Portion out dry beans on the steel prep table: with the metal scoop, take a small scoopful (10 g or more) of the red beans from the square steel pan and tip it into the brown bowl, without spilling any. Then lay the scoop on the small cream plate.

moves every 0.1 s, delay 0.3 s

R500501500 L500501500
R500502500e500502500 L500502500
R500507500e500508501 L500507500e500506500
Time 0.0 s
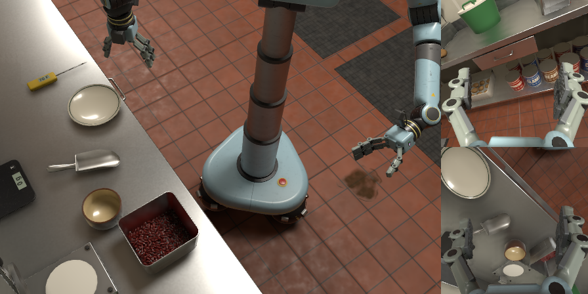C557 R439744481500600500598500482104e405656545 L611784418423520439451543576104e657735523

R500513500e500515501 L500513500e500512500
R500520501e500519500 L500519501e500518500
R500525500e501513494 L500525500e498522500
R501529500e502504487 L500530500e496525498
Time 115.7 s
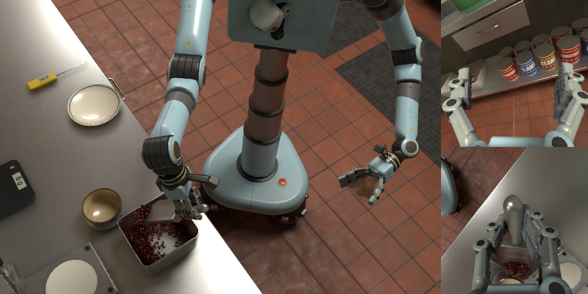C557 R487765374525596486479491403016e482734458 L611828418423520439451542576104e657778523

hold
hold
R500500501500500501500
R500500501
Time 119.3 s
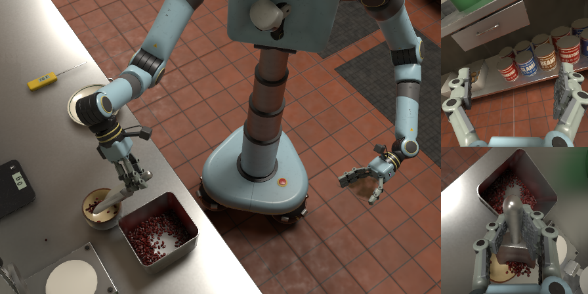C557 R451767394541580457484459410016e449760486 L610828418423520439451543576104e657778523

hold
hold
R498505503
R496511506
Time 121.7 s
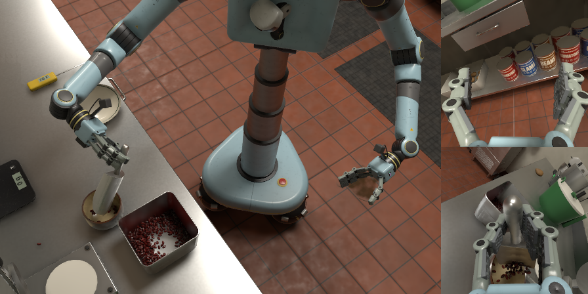C557 R437769413574523437466431436016e428764521 L610828418423520439451543576104e657778523

R487500508493499487500
R484500508493500484500
R483501507494501482500
R484501505495501483500
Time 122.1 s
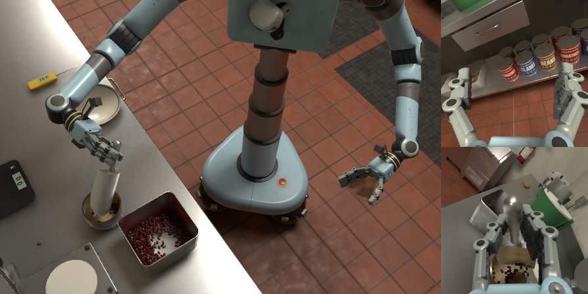C557 R432769416577504436456431443016e429764521 L611828418423520439451543576104e657778523

R487500503496501486500
R490499501498501488500
R495499501499501493500
R498498500
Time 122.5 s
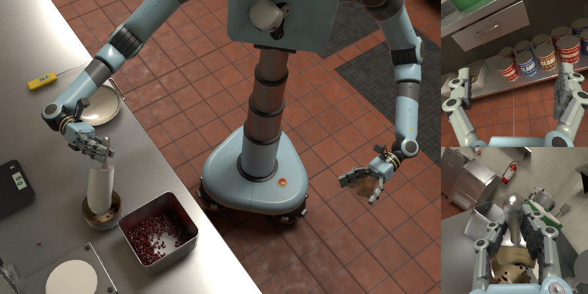C557 R425769418574482436440439448016e430765517 L610828418423520439451543576104e657778523

hold
hold
hold
R500496498502503497500
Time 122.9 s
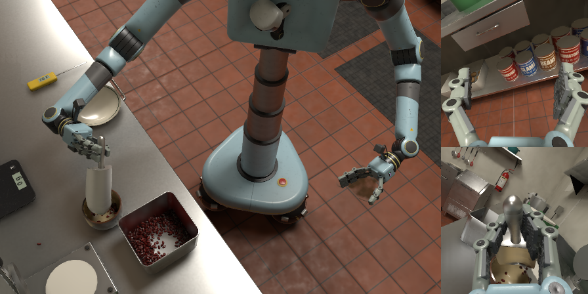C557 R423768418572477435436443449016e431765516 L610828418423520439451543576104e657778523

R500492495505506494500
R500489492507509492500
R499489491507510491500
R498490490508510490500
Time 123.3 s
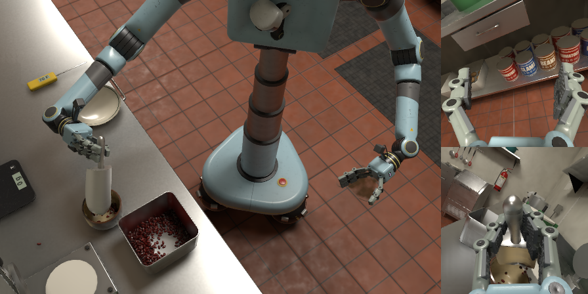C557 R423767417569476432432447450016e431766519 L610828418423520439451543576104e657778523

R497490490508510490500
R497491490508510491500
R497493490508510491500
R496495489508510491500
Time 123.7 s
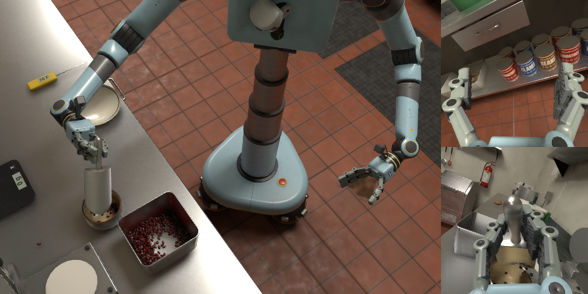C557 R423762413556477420419462455016e430767528 L610828418423520439451543576104e657778523

R495497489508510491500
R495498489508510491500
R495499490508510491500
R495499491507509492500
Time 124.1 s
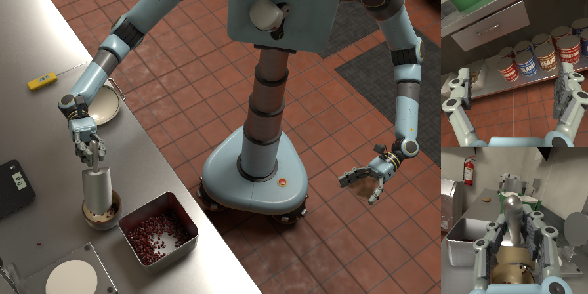C557 R421760408541480411410478463016e429768532 L610828418423520439451543576104e657778523

R495500493505507494500
R497501496503504496500
hold
hold
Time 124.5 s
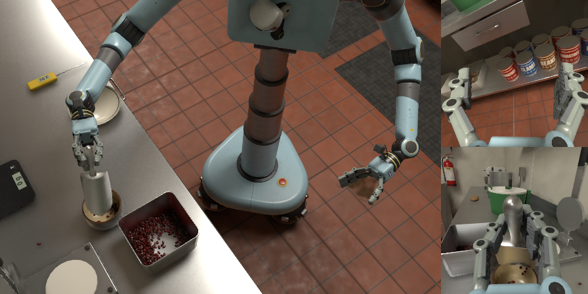C557 R419759404528486405404491473016e430768534 L611828418423520439451543576104e657778523

hold
hold
hold
R504500496
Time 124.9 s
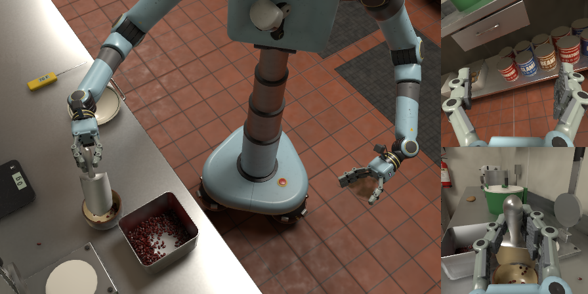C557 R419759404527486405404493474016e430768534 L610828418423520439451543576104e657778523

R507501493
R507501490
R506501491
R504501492
R502501494
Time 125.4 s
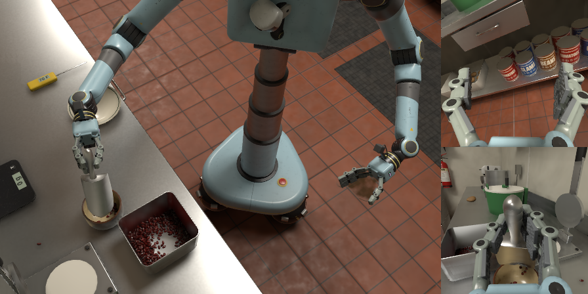C557 R421760402527486405404493474016e432770532 L611828418423520439451543576104e657778523

R501501495
R501503496
R502504496
R502505496
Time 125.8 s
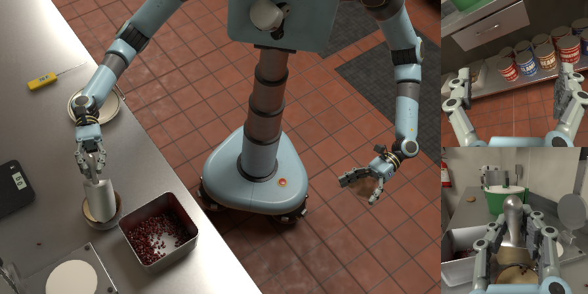C557 R422760399527486405404493474016e433771529 L610828418423520439451543576104e657778523

R501505496
R499506496
R499504496
R499504496
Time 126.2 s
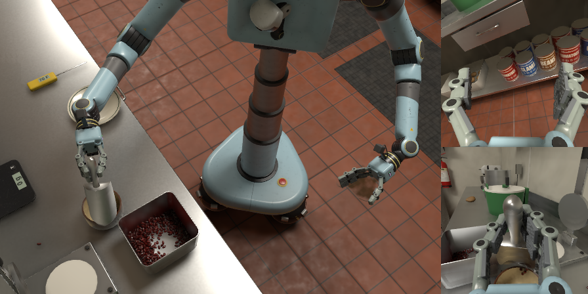C557 R422761397527486405404493474016e435772526 L611828418423520439451543576104e657778523

hold
hold
hold
hold
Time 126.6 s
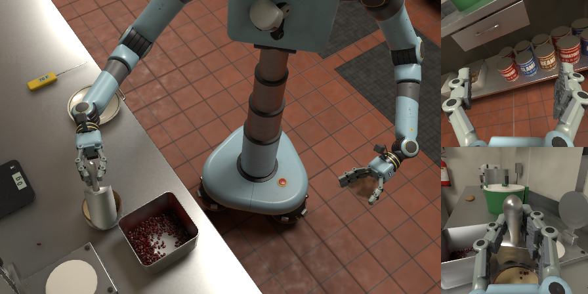C557 R422763395527486405404493474016e436772524 L611828418423520439451543576104e657778523

hold
hold
hold
R500500498
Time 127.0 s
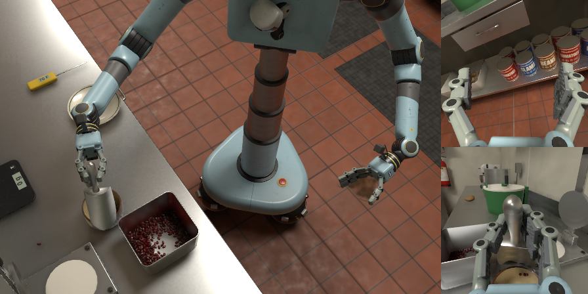C557 R422763395527486405404493474016e436772524 L610828418423520439451543576104e657778523

R500500496
R500500494
R499501494
R499500494
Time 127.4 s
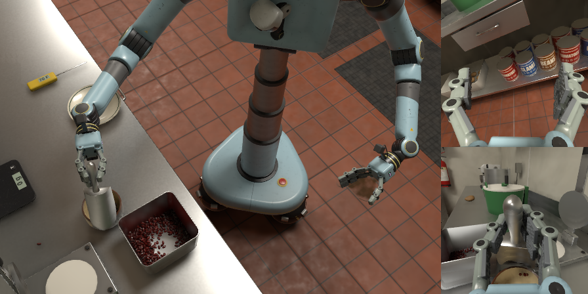C557 R422763395527486405404493474016e436772523 L610828418423520439451543576104e657778523

R499500494
R499499495
R499495497
R499487498
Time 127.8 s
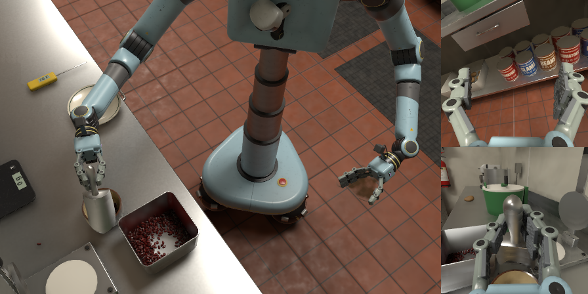C557 R422763392527486405404493474016e437772520 L610828418423520439451543576104e657778523

R498481499
R498485500
hold
hold
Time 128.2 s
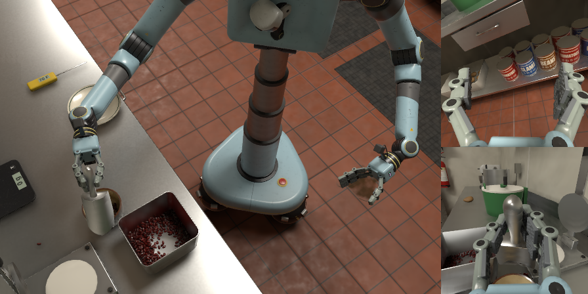C557 R421759391527486405404493474016e436771519 L610828418423520439451543576104e657778523

hold
R499499506
R498497512500501499500
R497497519
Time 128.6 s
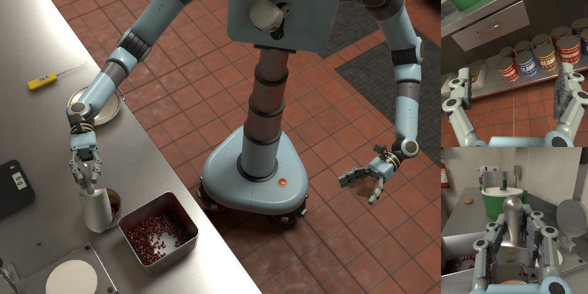C557 R421757391527486405404493474016e436770519 L610828418423520439451543576104e657778523

R498499522500500500500
R498503521
R498506516
R499508508
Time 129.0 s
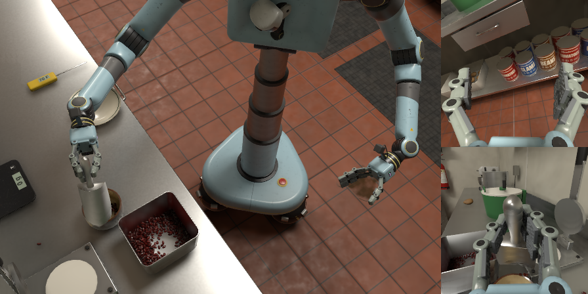C557 R420756397526487404403494475016e432769527 L610828418423520440451543576104e657778523

R500508500
R501507492
R501504487
R501505485
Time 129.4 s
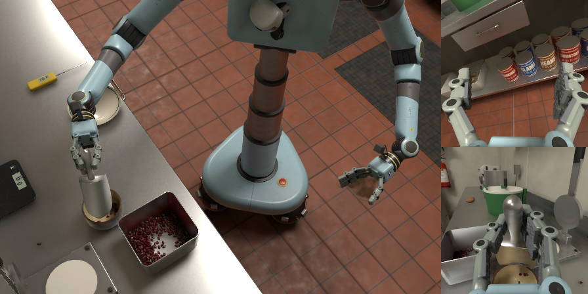C557 R419759401526487404404494475016e431769531 L611828418423520439451543576104e657778523

R501508484
R501507484
R501503485
R500500486
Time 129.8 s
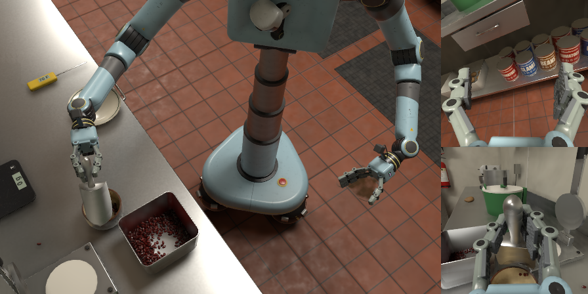C557 R419761396526486404404494475016e434771524 L610828418423520439451543576104e657778523

R499499488
R496492491
R494486495
R495489499
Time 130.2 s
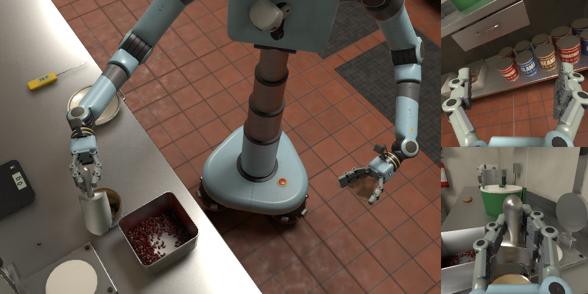C557 R419762390526487404404493474016e437771517 L610828418423520439451543576104e657778523

R498495500
hold
hold
hold
